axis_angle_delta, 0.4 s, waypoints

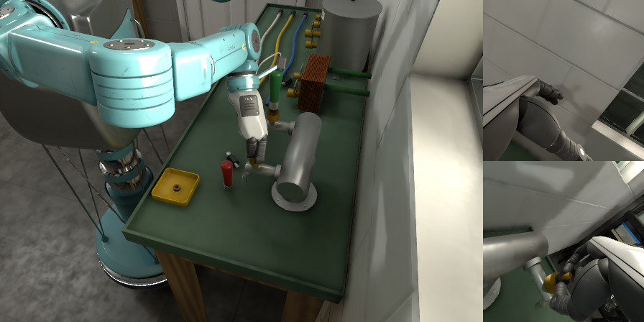R 454 -264 199, 1 1 -100, 16 -99 -1, 7, tips 16 31 106, 18 62 107, 6 45 63. L 486 -3 551, 36 -86 -35, -92 -38 -1, 96, tips 15 12 123, 21 -106 124, 4 -106 125. Base. Camera 453 -746 704, -4 68 -74, 100 4 -2

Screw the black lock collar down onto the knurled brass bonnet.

right position: 0.1 0.1 0.1; rotation: -0.02 0.02 -1.00 27.3; gripper: 0.0; thumb: 0.2 0.6 -0.3; index: 0.0 -0.5 -0.2; middle: 0.0 0.0 0.0
left position: 0.0 0.0 0.0
base: 0.0 0.0 0.0
